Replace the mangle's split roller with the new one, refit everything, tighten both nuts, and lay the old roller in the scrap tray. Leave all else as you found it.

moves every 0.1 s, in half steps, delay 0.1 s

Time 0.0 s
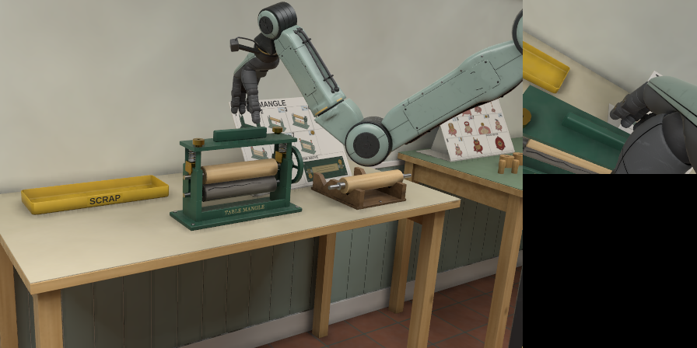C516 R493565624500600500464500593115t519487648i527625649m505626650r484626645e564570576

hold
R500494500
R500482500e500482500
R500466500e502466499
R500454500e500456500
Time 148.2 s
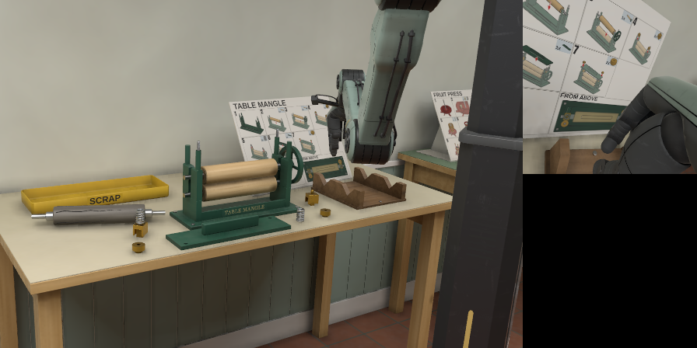C516 R560606699500600507503493600000t520541648i522569649m508552589r487549579e564572582

R500526500
hold
R498500499i500501500
hold
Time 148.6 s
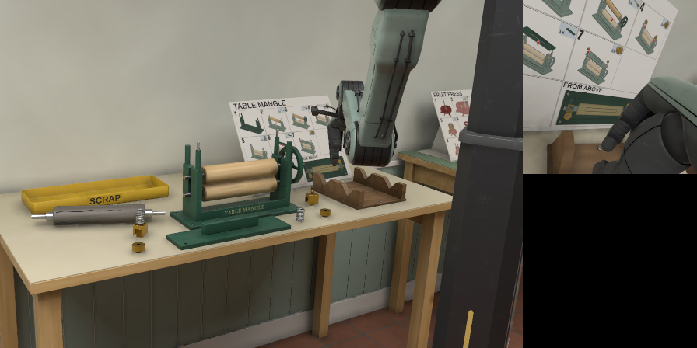C516 R561611699500600507504493600005t519538649i521573650m508552589r487549580e564573580

B497500504
B489500513
B478499526
R502496496 B467499540
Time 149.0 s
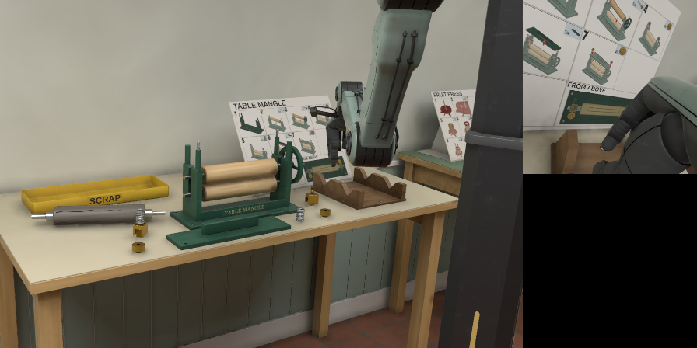C516 R559611698501600507501493600006t519538649i521574650m508552589r487549580e565573579

R502496496502500501500 B458498549
R501498498 B452497556
B450497558
B451497555
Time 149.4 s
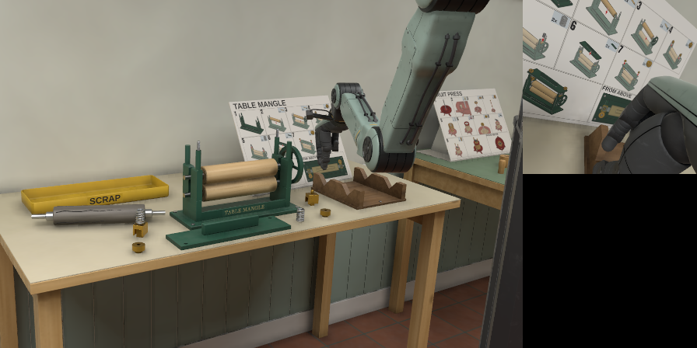C516 R550611684499600508486492599006t519538649i521574650m508552589r487549580e573573569

B454497551
B460498544
B469499533
R499502501 B480499522
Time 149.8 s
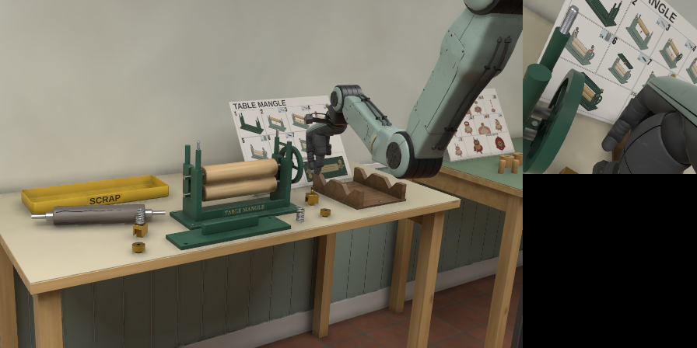C516 R544611670498600508472492596006t519538649i521574650m508552589r487549580e584573559

hold
R499502501
hold
hold
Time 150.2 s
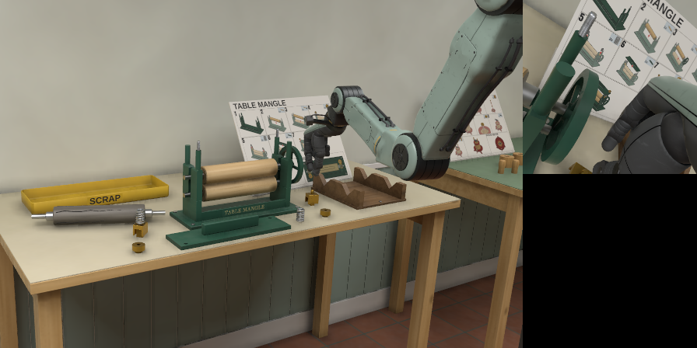C516 R542611667498600508469492595006t519538649i521574650m508552589r487549580e587573556

hold
hold
hold
hold
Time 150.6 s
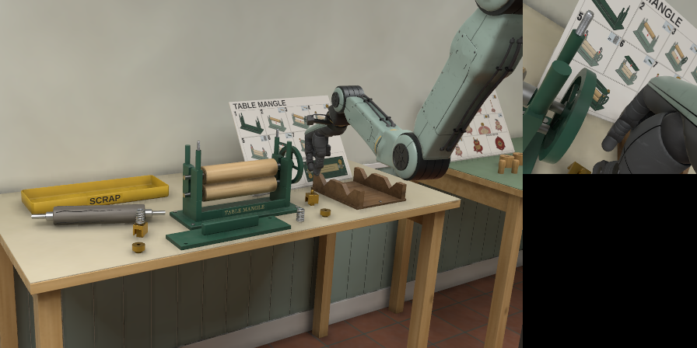C516 R543611667497600508469492595006t519538649i521574650m508552589r487549580e587573557

R501516501
R503532503500502500500
R501546501
R500548500500500500500
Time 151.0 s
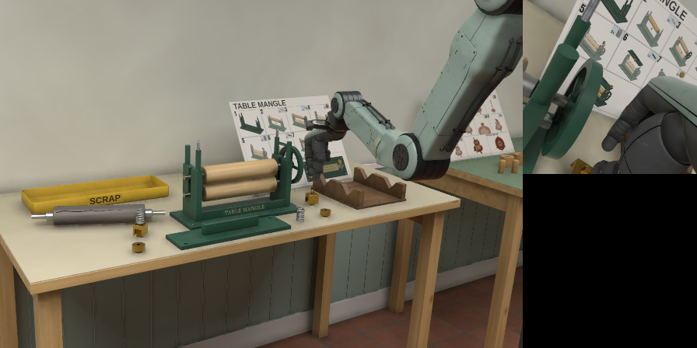C516 R543616668498600507470492595006t519538649i521574650m508552589r487549580e587573556

R501530499
R500508500
hold
hold
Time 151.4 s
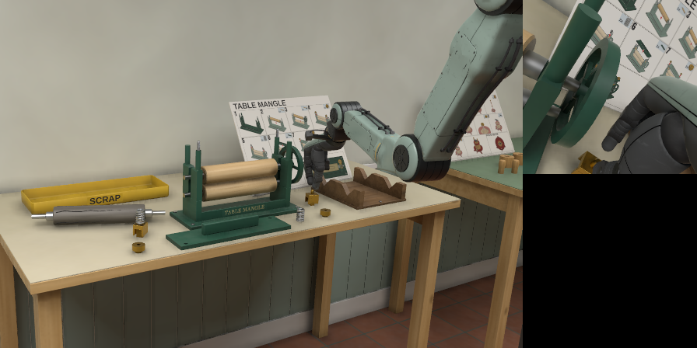C516 R543621668498600507470492595006t519538649i521574650m508552589r487549580e587574556

hold
hold
R501514501
R503526503
R503528503
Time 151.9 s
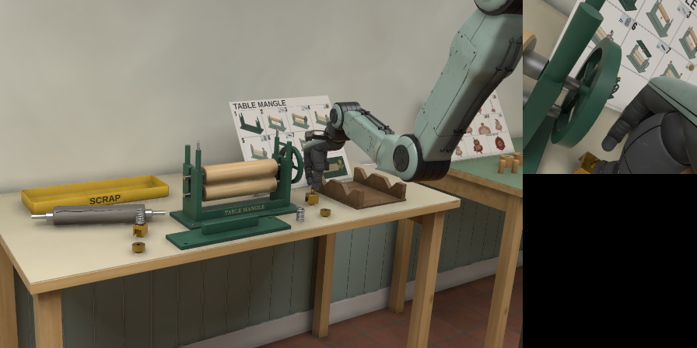C516 R543623668498600507470492595006t519538649i521574650m508552589r487549580e587574556

R501522501
R500512500
hold
Rt501500500
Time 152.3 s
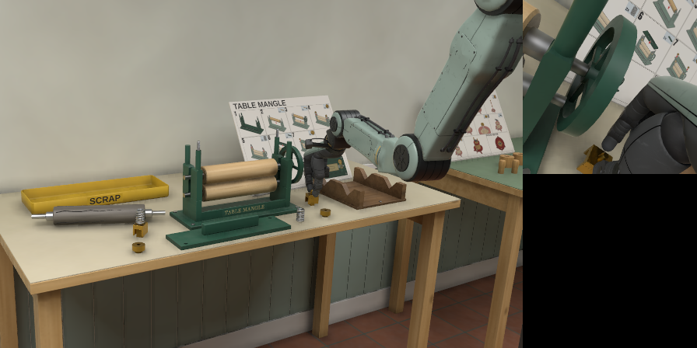C516 R543627669498600507470492595005t519539649i521574650m508552589r487549580e587574556

Rt501502500i500498500
Rt500506500i500494500
hold
Rt500506500i501494500
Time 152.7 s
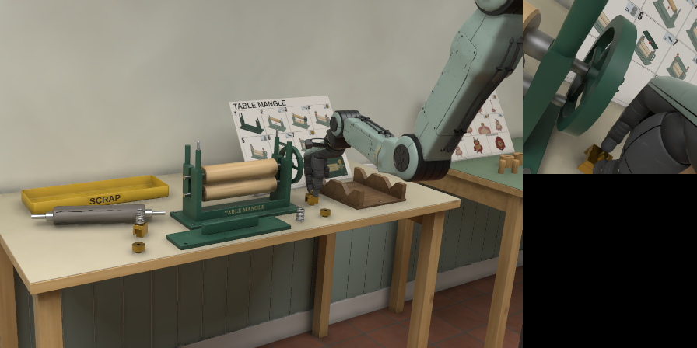C516 R543627668498600507470492595002t519541649i521571651m508552589r487549580e587574556

Rt500507499i500498499
Rt500508499
hold
Rt501505499i501494499
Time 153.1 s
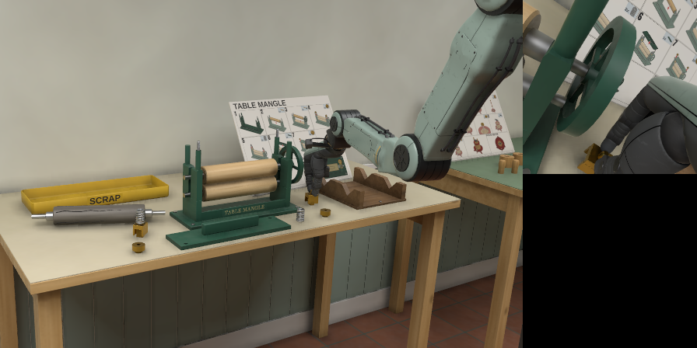C516 R543627668498600507470492595000t518545649i521571651m508552589r487549580e587574556

Rt502507497i502489497m500500498r500500498
Rt502512495i503484495m500500496r500500496
Rt502514495i502484495
Rt502513496m500500496r500500496
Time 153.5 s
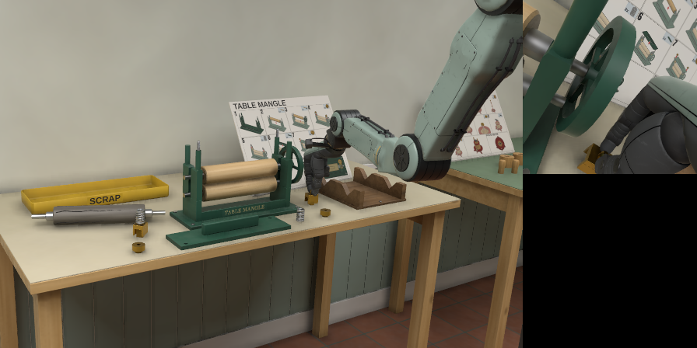C516 R543627669498600507470492595000t519545649i522569651m508552587r487549577e587574556

Rm500500496r500500497
Rr500500497
Rm500500496r500501497
hold
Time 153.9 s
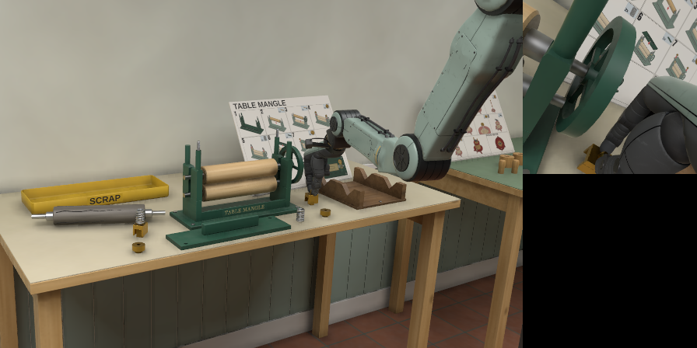C516 R543627669498600508470492595000t519545649i522568651m508552582r487549573e587574556

R500502497m500500496r500501497
hold
Rm500500497r500501497
hold
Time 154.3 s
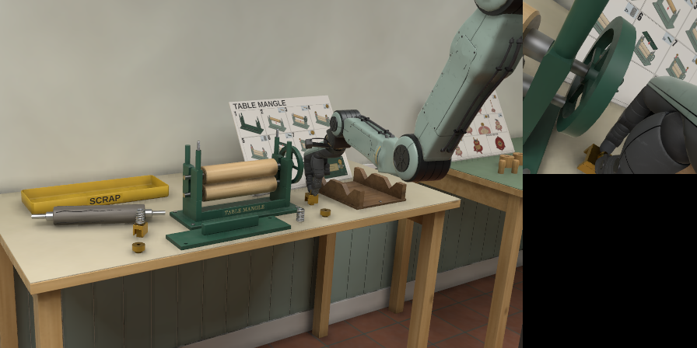C516 R543627669498600508470492595000t519545649i522568651m508553578r487550570e587574556

Rm500501498r500501498
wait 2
R500498500
R500496500
R500492500
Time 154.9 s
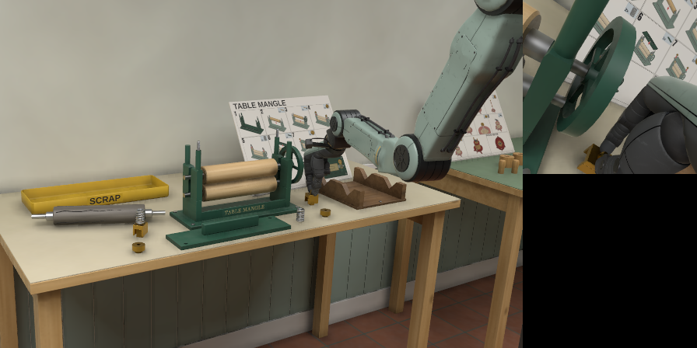C516 R543627668498600507470492595000t519545649i522568651m508554576r487551567e587574556

R500490500
R500492500
Rt502510497i502491497r500501500
Rt502506498i501494498
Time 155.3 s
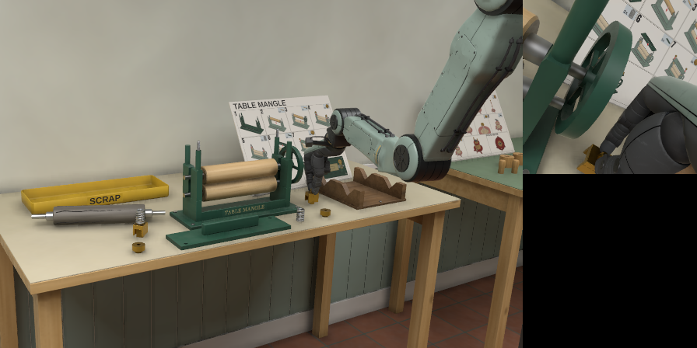C516 R543626668498600507470492595000t519545649i522568651m508554576r487551567e587574556

Rm500500501r500500501
R499496499t502509497i501491497
R499488499t501511497i501490497
R500476500t502512496i502489496m500500499
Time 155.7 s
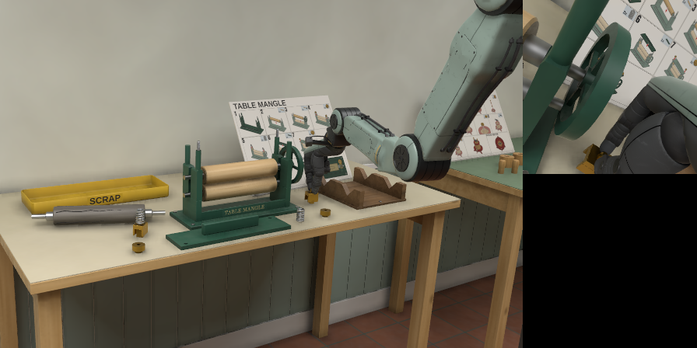C516 R543625668498600507470492595000t519544649i522568651m508554577r487551568e587574556

R500456500t502514496i502488496r500500499
R501438499i502486495
R500418500
R500404500
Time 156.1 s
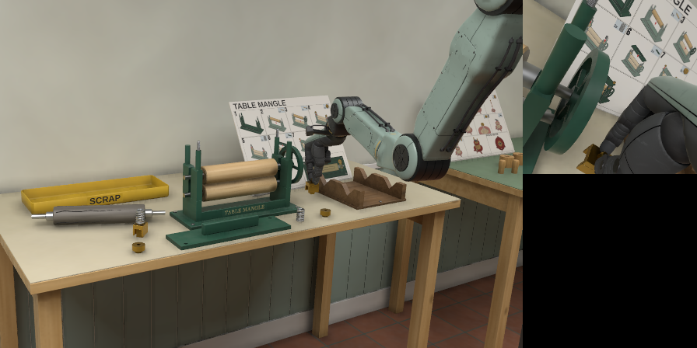C516 R543616668498600508470492595000t519545649i522568651m508554576r487551568e587573556

R497394500499504499500
R493396499499510499500
R486408495499522499500
R481426493499532499500
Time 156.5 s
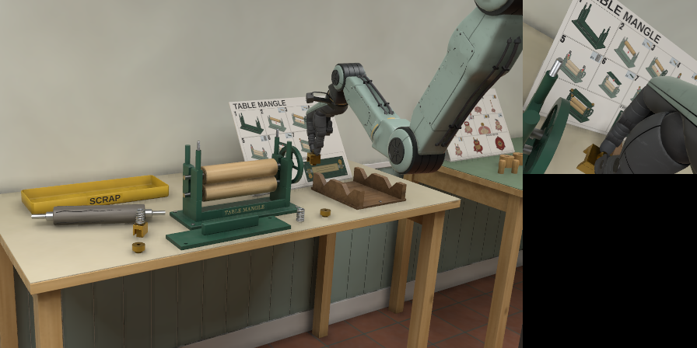C516 R543594668498600508473492596000t519545649i522568650m508554576r487551567e585570561

R477444492499534499500
R476456493499536499500
R476468493499536499500
R477474492499536499500
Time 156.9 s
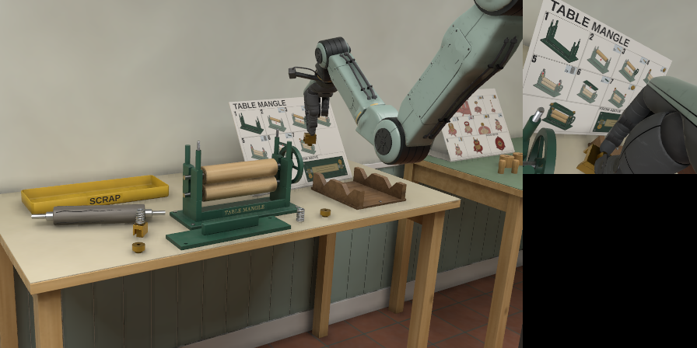C516 R538581667500600507498493600000t519545649i522568650m508554576r487551567e577566564

R477480492499536499500
R477484492499536499500
R477486492499534499500
R477486492500534497500
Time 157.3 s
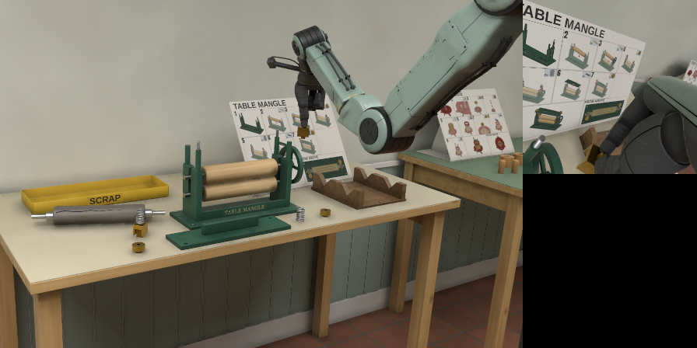C516 R533576665502600506526494596000t519545649i522568650m508554576r487551567e568561566

R477488492501536499500
R477490492500536500500
R477492492497534500500
R477492492499534499500
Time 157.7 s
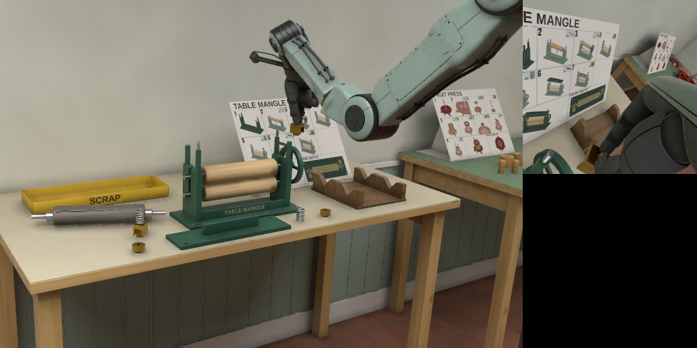C516 R528574663504600505552493585000t519545649i522568650m508554576r487551567e560554568

R479494493499536499500
R477496492499534499500
R479498493499534499500
R479506493499534499500
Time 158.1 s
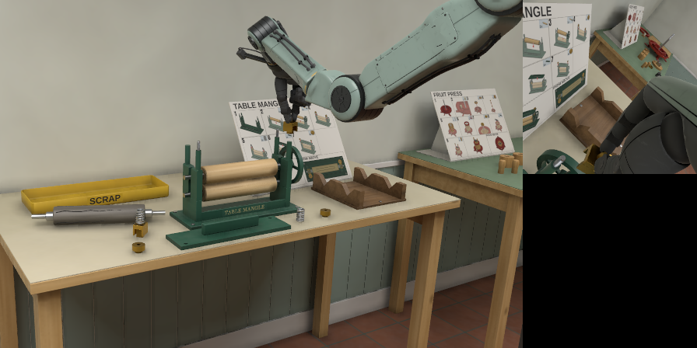C516 R523573661506600503573494568000t519545649i522568650m508554576r487551567e552545572

R481528493500528500500
R487550493500522500500
R494560497500512500500
R497554500
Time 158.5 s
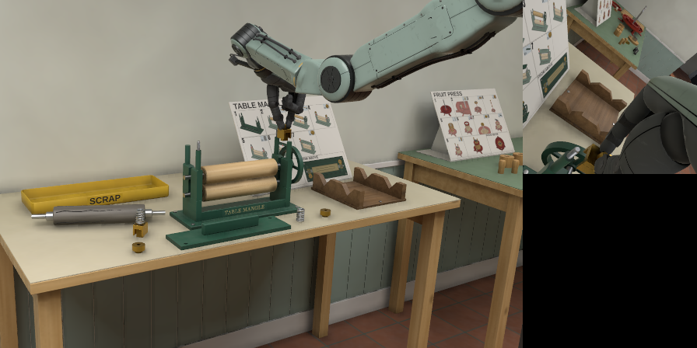C516 R519580660507600501586493550000t519545649i522568650m508554576r487551567e547536575

R501532499
R501508499
hold
hold
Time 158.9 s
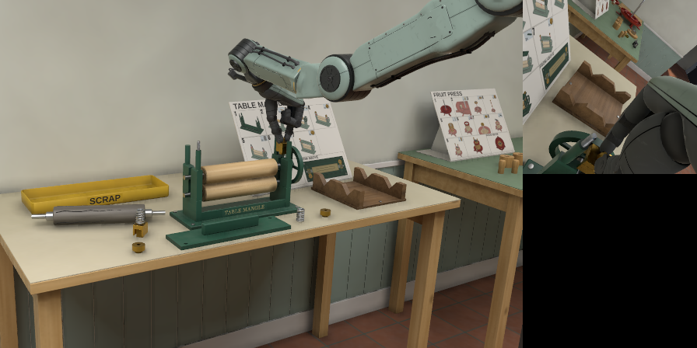C516 R519587660507600501587493549000t519545649i522568650m508554576r487551567e547536575

R499502499
R499506499500498500500
R499510499
R500512500
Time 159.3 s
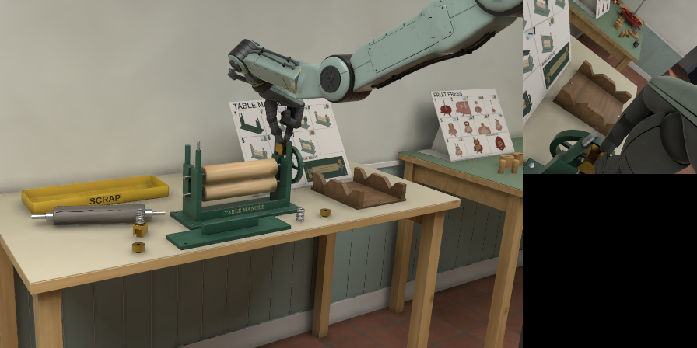C516 R519588660507600501586493550000t519545649i522568650m508554576r487551567e547536575

R500516500
R500516500
R500518500
R500518500
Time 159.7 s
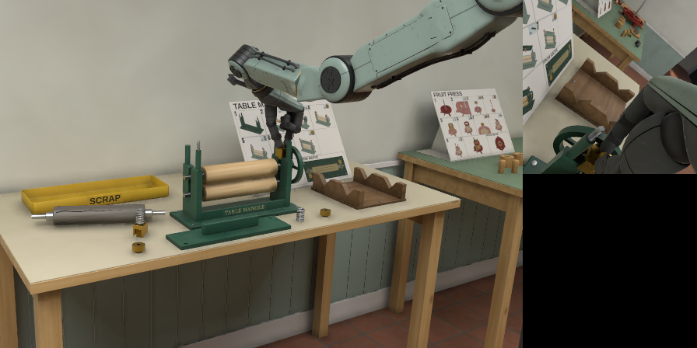C516 R519592660507600501586493550000t519545649i522568650m508554576r487551567e547536575

hold
hold
R501498499
hold
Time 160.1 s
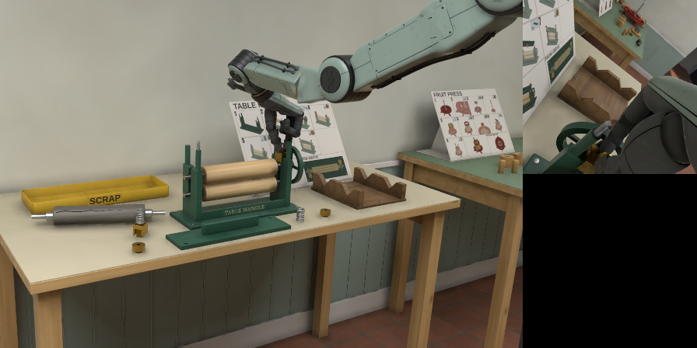C516 R519594660507600501586493550000t519545649i522568650m508554576r487551567e547536575

hold
R500502500t501510497i502490497
R500504500t500503499i500496499
R500502500t500499500i500501500
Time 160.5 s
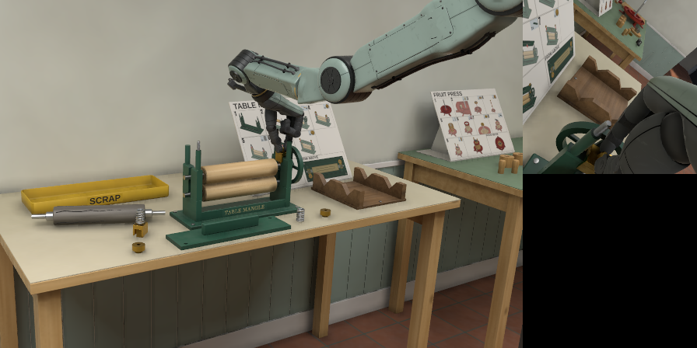C516 R519594660507600501586493550000t519544649i522568651m508554576r487551567e547537575

R499502499
R497502497t501499500i500501500
R496500496t501499500i500501500
Rt500496500i499503500
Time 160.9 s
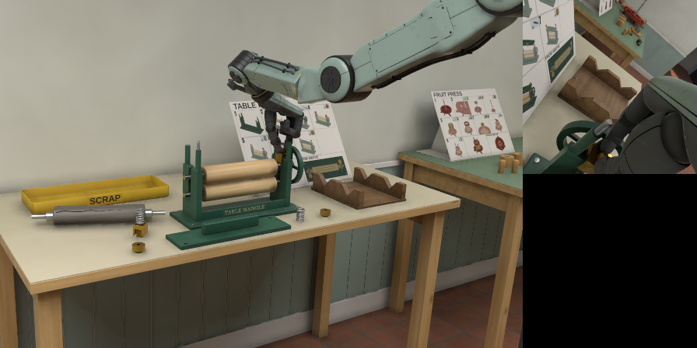C516 R519595660507600501586493550000t519543649i521570651m508554576r487551567e547536575

Rt500494500i499505499m500499503r500499503
Rt500496500i499505499m500500505r500498507
Rm500497507r500497508
R500496500i499504500m500499508r500498508
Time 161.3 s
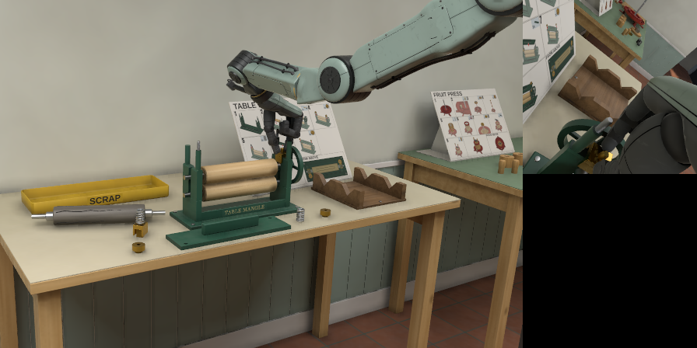C516 R518595659507600501586493550006t519538649i521573650m508553579r487550570e547537574

R501478501m500501505r500500506
R501458501m500501505r500500504
R500450500i500499501
R500454500m500500503
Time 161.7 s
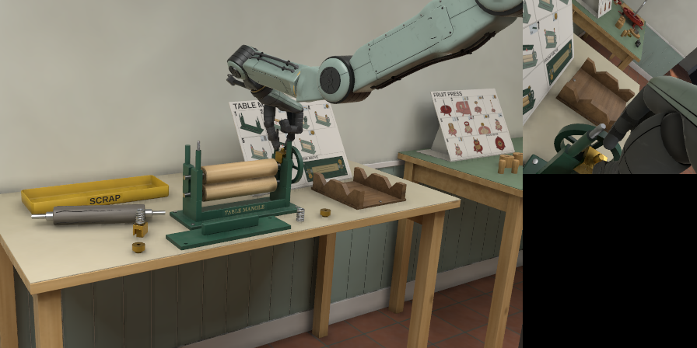C516 R519590659507600501586493550008t519538649i521577650m508553586r487548579e547537574

R500472500i500497500m500500502
hold
hold
hold
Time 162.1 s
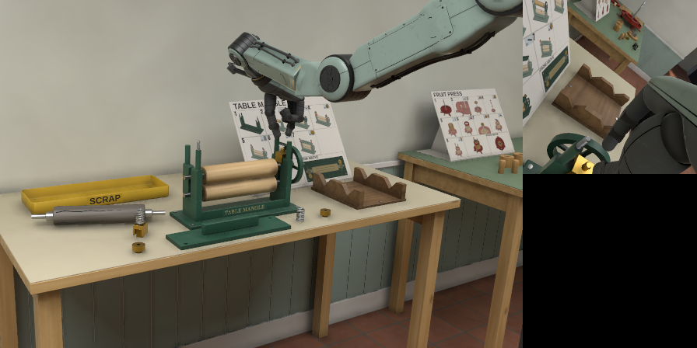C516 R519584659507600501586493550006t519538649i521574650m508552589r487548580e546536575

R499498499
Rt500495501i500508502m499500505
Rt500480503i499524503m498506527
Rt500462502i505538502m497534552
Rt501457498i508538498m501563553
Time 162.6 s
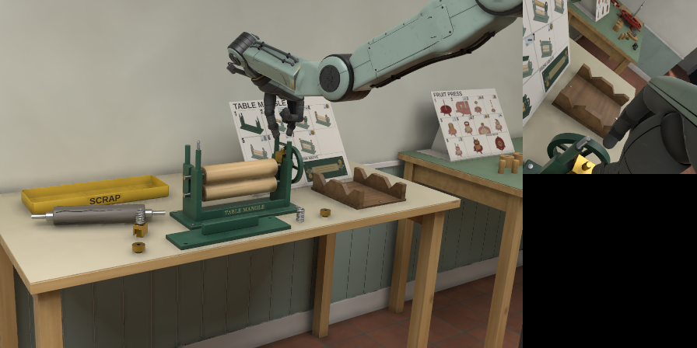C516 R518583659507600501586493550016t519532650i521583652m507552597r487548580e546536575

Rt501467496i507527496m502560533
Ri506515496m502543509
Rt500493498i503507498m501520500
hold
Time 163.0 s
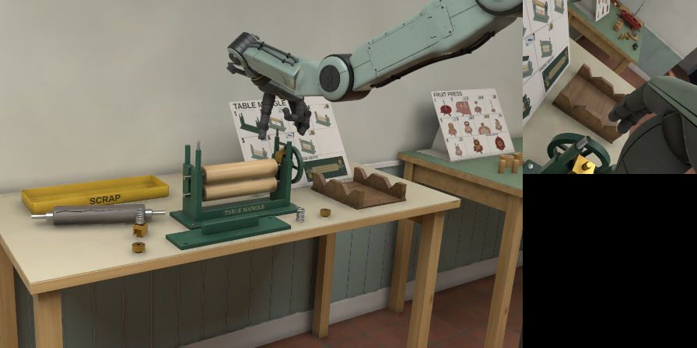C516 R518583659507600501586493550111t520489648i529623650m508616651r487548580e546536575

hold
hold
hold
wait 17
R504494493499486499500t500506501i500495501m500498500
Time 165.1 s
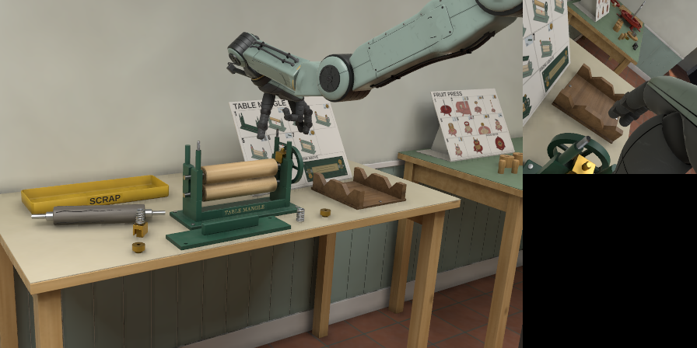C516 R518583659507600501586493550115t520487647i530625649m508626650r487548580e546536575

R508488486497472497500t500509501i500492501m500495500
R509490479497464497500t500512501i500490501m500491500
R512490476498458496500t500511500i500490500m500490500
R514492474498454496500t499511500i500490500m500489500
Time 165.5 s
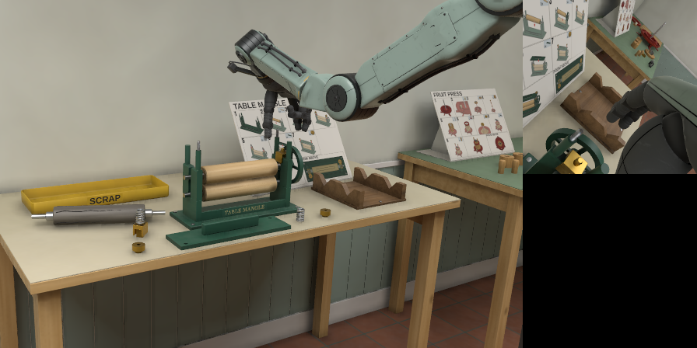C516 R520581656508600501573493568101t520498649i530616650m508619650r487548580e550545570

R512494473497450494500t499511500i500490500m500489500
R515492470497446494500t500511500i500490500m500489500
R516490469496444496500t500512500i500489500m500489500
R516490469496442496500t500511500i500489500m500489500
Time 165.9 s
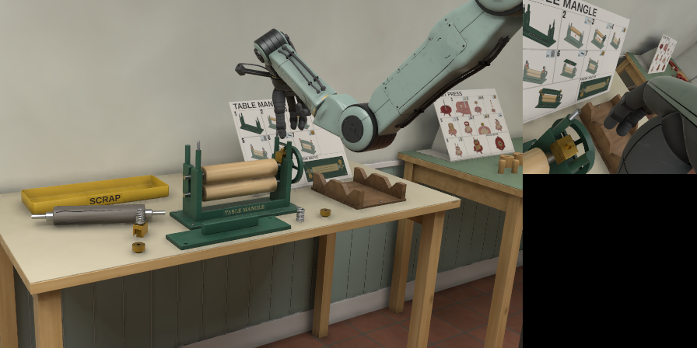C516 R523579650511599503540492591074t519511649i530603650m508605650r487548580e558559561

R516492469497442494500t500510500i500489500m500489500
R516494469497442494500t500509500i500489500m500489500
R516496469496442496500t500508500i500489500m500489500
R516502469496444496500t500509500m500489500
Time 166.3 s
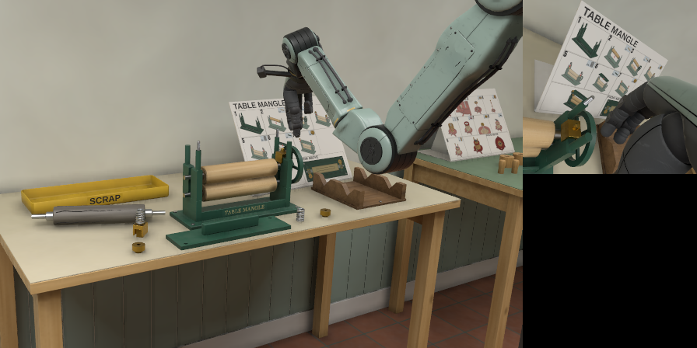C516 R527577643513599507495494600048t519523649i530589650m508592650r487548580e568569553

R516510469496444496500t500508500i500494500m500495500
R516518469494444494500t500503500i500496500m500495500
R515528473496450496500t500499500i500498500m500499500
R512540479497458497500t500503499i500497499m500496499r500500499
